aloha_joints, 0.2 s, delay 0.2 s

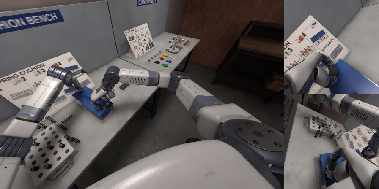R joints 68 23 -74 95 80 -63 -15, 510 47 110, 0 -1 -100, 16 99 -1, 25, tips 14 27 124, 24 67 125, 6 67 125, -9 40 61, -21 39 55. L joints 60 23 -51 74 28 -80 46, 717 176 112, 0 1 -100, -98 -19 0, 24, tips 16 -27 124, 23 -66 125, 6 -67 125, -10 -40 61, -21 -39 55. Torso joints 719. Base. Camera 120 -32 587, 59 -27 -76, -41 -91 0
[1.055, 0.401, -0.884, 1.297, 0.494, -1.397, 0.810, 0.25, 0.016, -0.027, 0.124, 0.023, -0.066, 0.125, 0.006, -0.067, 0.125, -0.010, -0.040, 0.061, -0.021, -0.039, 0.055, 1.192, 0.410, -1.293, 1.660, 1.388, -1.094, -0.255, 0.26, 0.014, 0.027, 0.124, 0.024, 0.067, 0.125, 0.006, 0.067, 0.125, -0.009, 0.040, 0.061, -0.021, 0.039, 0.055, 0.719, 0.000, 0.000, 0.000]

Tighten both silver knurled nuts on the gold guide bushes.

[1.096, 0.474, -0.848, 1.125, 1.113, -1.161, -0.231, 0.09, 0.015, -0.042, 0.120, 0.022, -0.057, 0.123, 0.006, -0.059, 0.123, -0.010, -0.041, 0.058, -0.021, -0.040, 0.052, 1.153, 0.376, -1.330, 1.882, 0.744, -1.321, 0.857, 0.10, 0.017, 0.043, 0.120, 0.023, 0.058, 0.123, 0.006, 0.059, 0.123, -0.010, 0.041, 0.057, -0.021, 0.040, 0.052, 0.719, 0.000, 0.000, 0.001]
